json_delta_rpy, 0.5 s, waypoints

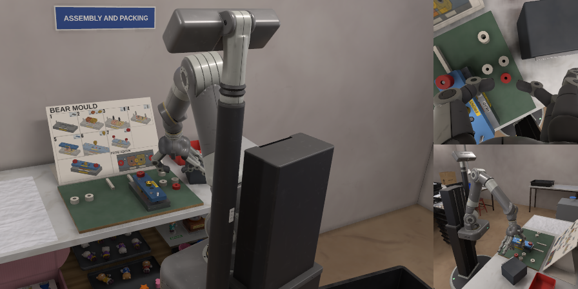R 547 -183 83, 23 -25 -94, -65 -76 4, 40, tips 0 -33 158, 30 122 159, 0 30 160, -30 124 157. Base. Camera -639 730 812, 67 -63 -38, -66 -75 6

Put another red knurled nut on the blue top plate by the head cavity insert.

{"arm": {"position": {"x": -3.8, "y": -3.8, "z": -55.6}, "rotation": {"roll": -0.8, "pitch": -0.2, "yaw": 0.1}, "grip": 0.27, "thumb": {"thumb_x": 0.0, "thumb_y": -0.5, "thumb_z": 0.0}, "index": {"index_x": 0.0, "index_y": 3.5, "index_z": -3.5}, "middle": {"middle_x": 0.0, "middle_y": 0.9, "middle_z": 0.0}, "ring": {"ring_x": 0.0, "ring_y": 0.1, "ring_z": -0.1}}}
